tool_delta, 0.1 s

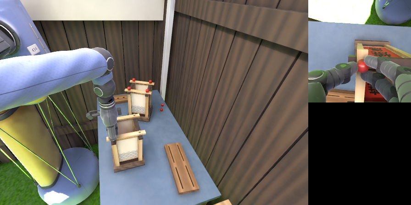R -166 557 483, 0 100 2, -29 -2 96, 6, tips 0 -14 175, 15 18 177, -15 13 177. Base. Camera 1626, 3 60 80, 100 -5 0

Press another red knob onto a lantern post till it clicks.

R500500500500500500494t500508497i500494498m500494498 B500500500
